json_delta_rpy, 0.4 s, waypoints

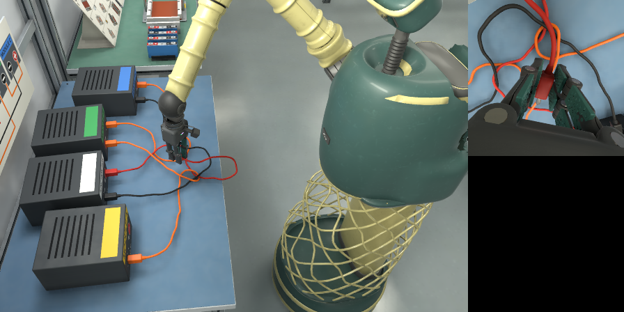R 695 -101 956, 0 -1 -100, 67 74 -1, 20. Camera 712 899 1978, -15 -68 -72, -98 19 2

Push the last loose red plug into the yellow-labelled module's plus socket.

{"arm": {"position": {"x": 51.9, "y": 141.1, "z": 0.1}, "rotation": {"roll": 0.3, "pitch": 0.0, "yaw": 20.0}, "grip": 0.00}}
